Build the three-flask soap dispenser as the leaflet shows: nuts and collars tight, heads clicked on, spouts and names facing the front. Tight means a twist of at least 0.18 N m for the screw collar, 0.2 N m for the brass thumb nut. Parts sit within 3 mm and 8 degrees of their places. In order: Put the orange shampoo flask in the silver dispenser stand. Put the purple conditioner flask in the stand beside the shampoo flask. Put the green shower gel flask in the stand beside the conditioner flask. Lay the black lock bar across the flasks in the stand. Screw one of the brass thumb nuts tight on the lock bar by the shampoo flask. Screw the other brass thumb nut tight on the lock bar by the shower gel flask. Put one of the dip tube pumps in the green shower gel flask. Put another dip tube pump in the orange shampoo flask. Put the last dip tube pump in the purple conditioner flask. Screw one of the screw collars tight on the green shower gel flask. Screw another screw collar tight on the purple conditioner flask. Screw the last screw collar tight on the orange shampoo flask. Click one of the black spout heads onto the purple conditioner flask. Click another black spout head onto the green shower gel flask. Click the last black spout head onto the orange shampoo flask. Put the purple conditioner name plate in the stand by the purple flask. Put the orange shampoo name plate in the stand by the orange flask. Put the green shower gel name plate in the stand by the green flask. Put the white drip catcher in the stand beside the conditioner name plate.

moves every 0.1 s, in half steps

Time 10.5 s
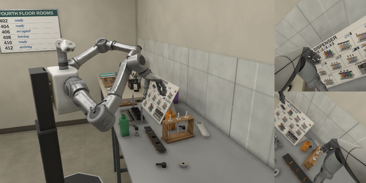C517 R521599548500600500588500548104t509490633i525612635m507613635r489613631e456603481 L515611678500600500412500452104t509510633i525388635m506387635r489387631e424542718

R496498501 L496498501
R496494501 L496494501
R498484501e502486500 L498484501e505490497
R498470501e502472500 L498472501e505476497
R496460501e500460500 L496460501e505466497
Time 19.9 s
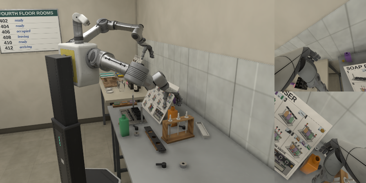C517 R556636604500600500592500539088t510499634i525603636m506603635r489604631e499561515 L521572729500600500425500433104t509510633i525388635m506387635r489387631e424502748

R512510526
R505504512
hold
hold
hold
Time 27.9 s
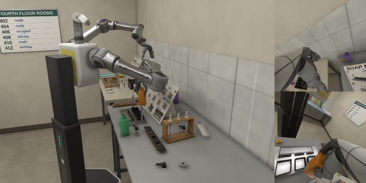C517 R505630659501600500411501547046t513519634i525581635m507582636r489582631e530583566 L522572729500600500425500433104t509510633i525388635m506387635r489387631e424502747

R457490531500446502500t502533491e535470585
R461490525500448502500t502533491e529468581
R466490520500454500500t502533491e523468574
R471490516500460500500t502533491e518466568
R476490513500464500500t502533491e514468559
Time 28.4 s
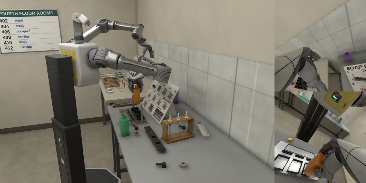C517 R495629666501600500400501497046t513519634i525581635m507582636r489582631e537574586 L522572729500600500425500433104t509510633i525388635m506387635r489387631e424502747

R481492510500468500500t502533491e510474550
R484492506500476500500t502533491m499490497e507480539
R487494503500482500500t502533491e505484530
R491496502500488500500t502533491e503488521
Rt502533491
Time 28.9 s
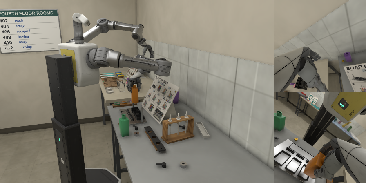C517 R492627668501600500403501476046t513519634i525581635m506581635r489582631e539568595 L522572729500600500425500433104t509510633i525388635m506387635r489387631e424502747

Rt502533491
R496498499t502533491
Rt502533491
Rt502533491m500490498
Rt502533491
Rt502533491
Rt502533491
Rt502533491
R496500499t502533491
Rt502533491
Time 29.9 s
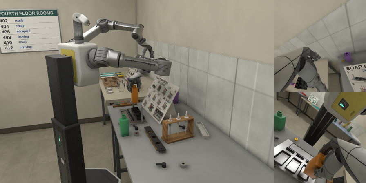C517 R492627668500600500403501476046t513519634i525581635m506581636r489582631e539568595 L522572729500600500425500433104t509510633i525388635m506387635r489387631e424502747

Rt502533491
R498500501t502533491
R498514501500498500500t502533491
R496534501t501533491
R496544501t501533491
R496544501t501533491
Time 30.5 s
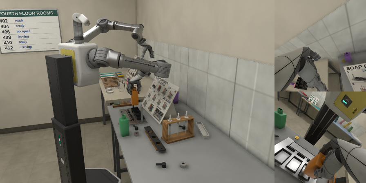C517 R492633668500600500403500475046t513519634i525581635m506581636r489582631e538572596 L522572729500600500425500433104t509510633i525388635m506387635r489387631e424502747

R496536499t501533491
R496522499t501533491
R498510500t501533491
Rt501533491
Rt501533491
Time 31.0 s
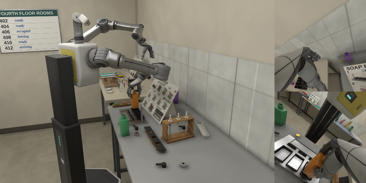C517 R492640668500600500403500475046t513519634i525581635m506581636r489582631e537576596 L522572729500600500425500433104t509510633i525388635m506387635r489387631e424502747

Rt501533491
R496498501t501533491
R496508499t501533491
R496518499t501533491
R496524499t501533491
R496526499t501533491
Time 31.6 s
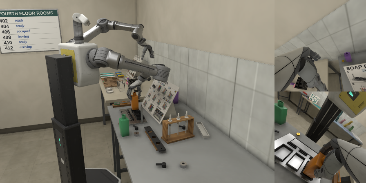C517 R492644668500600500403500475046t513519634i525581635m506581636r489582631e537578596 L522572729500600500425500433104t509510633i525388635m506387635r489387631e424502747

R496524499t501533491
R496518499t501533491
R496510499t501533491
Rt501533491
Rt501533491
Rt501533490
Rt500527493i499486497m500492498r500496499
Rt500510498i500495499m500497499r500499500
Rt500499500i500501500m500501500r500501500
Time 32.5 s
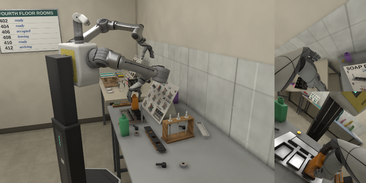C517 R492648668500600500403500475047t513518634i525581635m506581636r489582631e536580596 L522572729500600500425500433104t509510633i525388635m506387635r489387631e424502747

hold
R498498501i500501500m500501500r500501500
Rt500501500i500501500m500501500r500501500
Rt500499500i500503500m500503500r500503500
Rt499495500i500506500m500506500r500506500
Rt499491500i500509500m500508500r500509500
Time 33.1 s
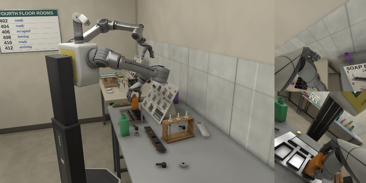C517 R492648668500600500403500475054t513515634i525586635m506586636r489586631e536580596 L522572729500600500425500433104t509510633i525388635m506387635r489387631e424502747

Rt499491500i500510500m500510500r500510500
Rt499491500i500510500m500510500r500511500
Rt499491500i500510500m500511500r500511500
Rt499492500i500509500m500509500r500509500
Ri500505500
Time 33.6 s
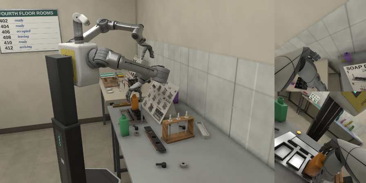C517 R492648668500600500403500475085t510501634i525602636m507602636r489602632e536580596 L522572729500600500425500433104t509510633i525388635m506387635r489387631e424502747

hold
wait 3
R498496500
R496478499
R498454501
R507432506500506500500e512460503
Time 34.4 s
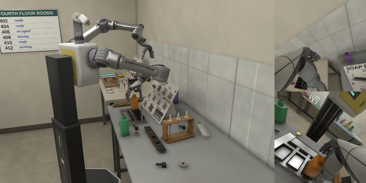C517 R492645668500600500403500475089t510498634i525603636m507604636r489604632e537578596 L522572729500600500425500433104t509510633i525388635m506387635r489387631e424502747

R516418510500512500500e515448499
R528404519500518500500e514440501
R537394524498522500500
R541388527500526500500
R542388529500528500500
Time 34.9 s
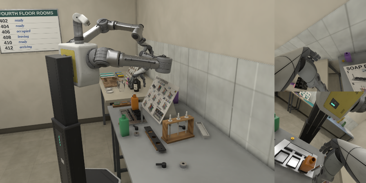C517 R500618673501600501400501492089t510498634i525603636m507604636r489604632e540562594 L522572729500600500425500433104t509510633i525388635m506387635r489387631e424502747

R555398534500532500500
R569414544500540500500
R586440552500550500500e502468509
R597468559500556500500e501482513
R604486563500560500500e501494523
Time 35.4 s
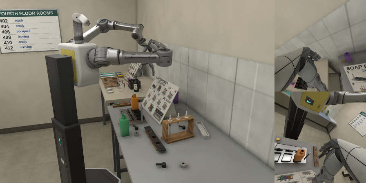C517 R521598685500600500405500531089t510498634i525603636m506604636r489604632e541552594 L522572729500600500425500433104t509510633i525388635m506387635r489387631e424501747

R604496563500560500500e500500525
R604500563500562498500e500502533
R604500563501562496500e500498535
R602504562501560496500e498502541
R602508562501560496500e497502547
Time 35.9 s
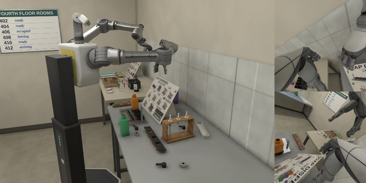C517 R546598701499600499432500573089t510498634i525603636m506604636r489604632e541551602 L522572729500600500425500433104t509510633i525388635m506387635r489387631e424502747

R595530558501558496500
R588556553501552496500
R572582542501542496500
R555602534501534496500
R545608528501528494500e484554548
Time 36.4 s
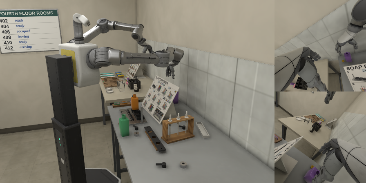C517 R570612715498600499472501596089t510498634i525603636m506604636r489604632e539559615 L522572729500600500425500433104t509510633i525388635m506387635r489387631e424502747

R539608524501524494500e479550551
R532590520501520496500
R523572514501516496500
R514548510501512496500
R505530505501508496500
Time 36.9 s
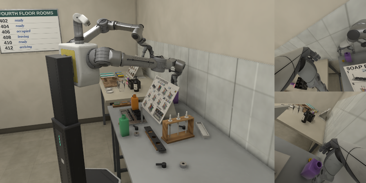C517 R580636721499600499491500600089t510498634i525603636m506604636r489604632e535569625 L522572729500600500425500433104t509510633i525388635m506387635r489387631e424502747

R500514502
hold
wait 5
R494496499
hold
hold
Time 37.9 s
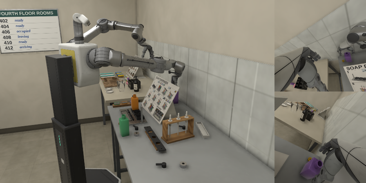C517 R580638721500600500493500600089t510498634i525603636m506604636r489604632e534570626 L522572729500600500425500433104t509510633i525388635m506387635r489387631e424502747

R494516499t500501500m500499500r500499500
R494536499t501504500i500496500m500496500r500496500
R494546499
R494544499500500500500t501504500i500496500m500496500r500496500
R494534499t501504500i500496500m500495500r500496500
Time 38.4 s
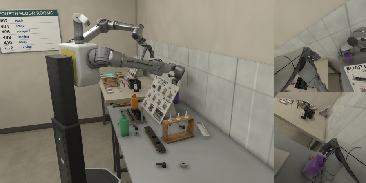C517 R580647721500600500493500600081t511503634i525600636m506600636r489600632e532575629 L522572729500600500425500433104t509510633i525388635m506387635r489387631e424502747

R494520499t501504500i500496500r500496500
R494506499t501504500i500496500m500495500r500496500
Rt501505500i500496500m500495500r500495500
Rt501505500i500496500m500495500r500495500
Rt501505500i500496500m500495500r500495500
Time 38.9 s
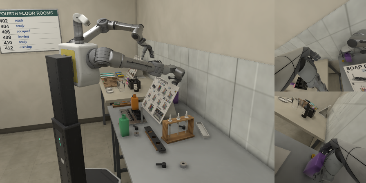C517 R580650721500600500493500600069t512508634i525594636m506593636r489594631e530577630 L522572729500600500425500433104t509510633i525388635m506387635r489387631e424502747

Rt501504500i500496500m500495500r500495500
Rt501504500i500496500m500495500r500495500
Rt501504500i500495500m500495500r500495500
Rt501504501i500495500m500494500r500495500
Rt501504501i500495500m500494500r500495500
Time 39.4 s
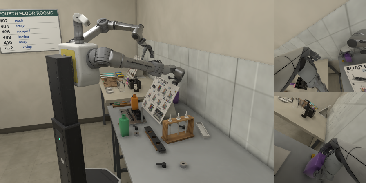C517 R580650721500600500493500600054t513515634i525586636m506585636r489586632e531577630 L522572729500600500425500433104t509510633i525388635m506387635r489387631e424502747

Rt501504500i500495500m500494500r500495500
Rt500500499i500495500m500499500r500495500
Ri500495499m500500499r500495500
Ri500494500r499500500
Rt501508499i500497499m500497499r500499500
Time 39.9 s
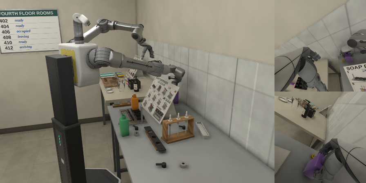C517 R580650721500600500493500600051t513514634i525580635m506582635r489580632e531577630 L522572729500600500425500433104t509510633i525388635m506387635r489387631e424502747

Rt502521498i499493499m500493499r500497499
Rt503532494i499486497m500490498r500495499
Rt503533492i499483496m500490497
Rt503533492i499481496m500488497r500495499
Rt503533492
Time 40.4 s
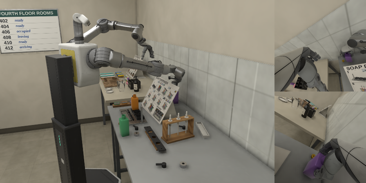C517 R580650721500600500493500600046t513517634i525579635m507580635r489580632e531577630 L522572729500600500425500433104t509510633i525388635m506387635r489387631e424502747

Rt503533492i498482496
R493482496t503533492
R493460496t503534491
R489432493500496500500t503533491e514466485
R483410487500492500500t503533491e521454474
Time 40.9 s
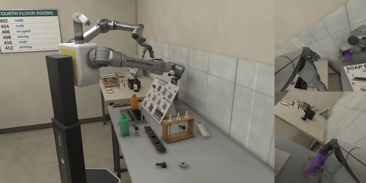C517 R579641720500600500491500600046t513517634i525579635m507580635r489580631e533573626 L522572729500600500425500433104t509510633i525388635m506387635r489387631e424502747

R478394482500488500500t503533492e522448468
R474382479500486502500t503533492e518444467
R472376479500486502500t503533492e515442471
R470374478500486502500t503533492e512444476
R470376478500484502500t503533492e508442483
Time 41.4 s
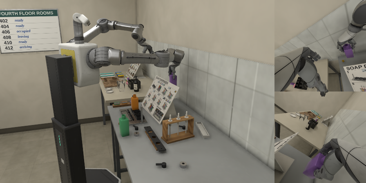C517 R574613715501600500480500598046t513517634i525579635m507580635r489580631e539558614 L522572729500600500425500433104t509510633i525388635m506387635r489387631e424502747

R472376481500484502500t503533492e504442491
R472376481500484502500t503533492e502444492 Le506508499
R469376476500484502500t503533492e501446496
R457386467500476502500t503533492e499452487
R438406452500466502500t503533492e501462478
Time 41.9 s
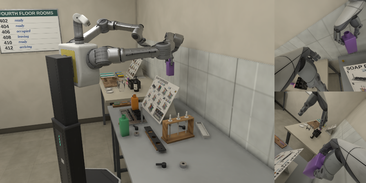C517 R564580707501600501461500592046t513517634i525579635m507580635r489580631e540542607 L522572729500600500425500433104t509510633i525388635m506387635r489387631e424502747

R423432438500456502500t503533492e501476463
R411464427500448502500t503533492e501494455
R404486421500442502500t503533492e501502455
R400496420498442501500t503533492e500506459
R400496420497442503500t503533492e497506460
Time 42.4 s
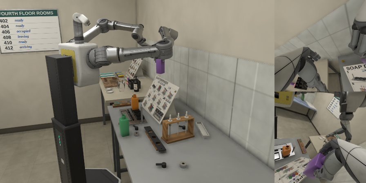C517 R544573689501600501426500567046t513517634i525579635m507580635r489580631e541539592 L522572729499600500425500433104t509510633i525388635m506387635r489387631e424502747

R400496420497442503500t503533492e498504467
R400498420497442503500t503533492e497506468
R400500420499442504500t503533492e497506470
R404514423499444504500t503533492e498510477
R411536427497446503500t503533492e498518477
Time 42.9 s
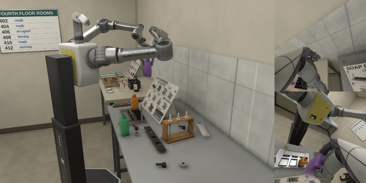C517 R516575666501600501401501517046t513517634i525579635m507580635r489580631e539539581 L521572729500600500425500433104t509510633i525388635m506387635r489387631e424502748

R424566440497456503500t503533492e499530485
R443594457497468503500t503533492e500544490
R458610469498476501500t503533492
R467614475500480502500t503533492
R470616478500484502500t503533492
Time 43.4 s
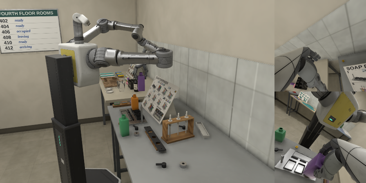C517 R504603656499600500400499491046t513517634i525579635m507580635r489580631e539551577 L522572729500600500425500433104t509510633i525388635m506387635r489387631e424502747

R470616478500486500500t502533492
R468614478500486500500t502533492i499483496e494564499
R470612478500484500500t502533492e493560502
R473598483502486499500t502533492
R479578485502490499500t502533492
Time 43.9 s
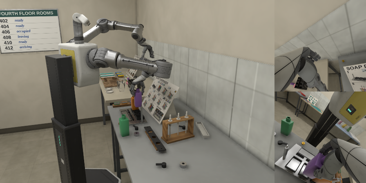C517 R498632650499600500402499478046t513517634i525579635m507580635r489580631e537568576 L522572729500600500425500433104t509510633i525388635m506387635r489387631e424502747

R483556487500492500500t502533492
R487536493500494500500t502533492
R492518498t502533492
Rt502533492
Rt502533492
Rt502533492
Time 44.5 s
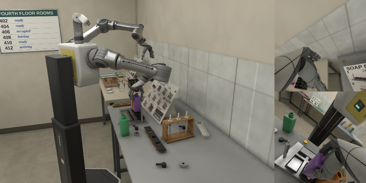C517 R496639649499600500403499475046t513517634i525579635m507580635r489580631e536573576 L522572729500600500425500433104t509510633i525388635m506387635r489387631e424502747

Rt502533492
R496498499t502533492
R496500499t503533492
R498510501500502498500t503533492
R497520503499504498500t503533492
R497524503t503533492
R498526501t503533492
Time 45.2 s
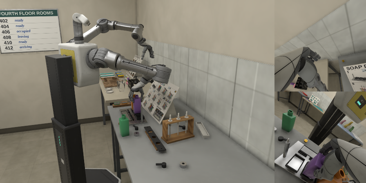C517 R496643649500600499403500476046t513517634i525579635m507580635r489580631e535576577 L522572729500600500425500433104t509510633i525388635m506387635r489387631e424502747

R496524499t503533492
R496518499t503533492
R498510500t503533492
Rt503533492
Rt503533492
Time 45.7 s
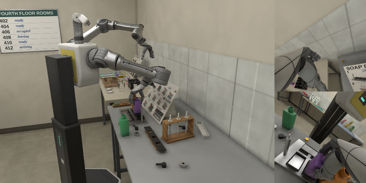C517 R496648649500600499403500476046t513517634i525579635m507580635r489580631e535578577 L521572729500600500425500433104t509510633i525388635m506387635r489387631e424502747

Rt503533492
Rt502525495i499487498m500491498r500496499
Rt500509499i500496499m500497499r500499500
Rt500499500i500501500m500501500r500501500
hold
Ri500501500m500501500r500501500
Rt500499500m500501500r500501500
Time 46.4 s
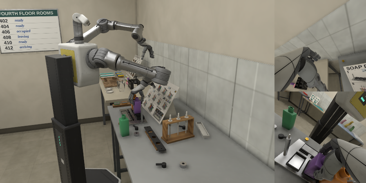C517 R496648649500600499403500476050t513515634i525581635m507582635r489582631e535578577 L522572729500600500425500433104t509510633i525388635m506387635r489387631e424502747

Rt500498500i500503500m500503500r500503500
Rt499495500i500507500m500507500r500507500
Rt499494500i500510500m500509500r500509500
Rt499493500i500511500m500510500r500511500
Rt499492500i499510500m500510500r500511500
Rt499491500i499510500m500511500r500511500
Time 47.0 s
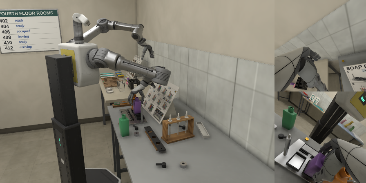C517 R496648649500600499403500476072t511507634i525595636m507594635r489595632e535578577 L522572729500600500425500433104t509510633i525388635m506387635r489387631e424502747

Rt499492500i500509500m500509500r500509500
Ri500506500
hold
hold
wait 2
R496494501
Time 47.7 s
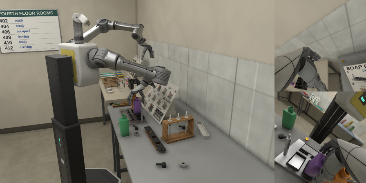C517 R496648649500600499403500476089t510499634i525604636m507603635r489604632e535578577 L522572729500600500425500433104t509510633i525388635m506387635r489387631e424502747

R496476501
R498456500500502498500
R502440500500506498500
R505426503500510500500
R515410506500518502500
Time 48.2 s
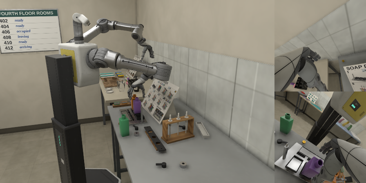C517 R498633650501600500402501482089t510499634i525604636m507603635r489604632e536571575 L522572729500600500425500433104t509510633i525388635m506387635r489387631e424502747

R521404507500526502500
R532412512500536500500e502442474
R539432516500546500500e498446473
R547462518500552500500
R547486518500554500500
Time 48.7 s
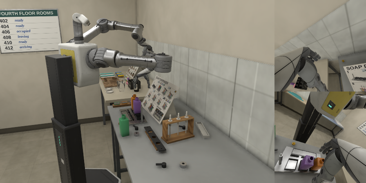C517 R508616654500600500402501521089t510499634i525604636m507603635r489604632e536557567 L521572729500600500425500433104t509510633i525388635m506387635r489387631e424502747

R539496516500546500500
R528498511502534500500
R517500506502522500500
R509500504500514500500
R503498503
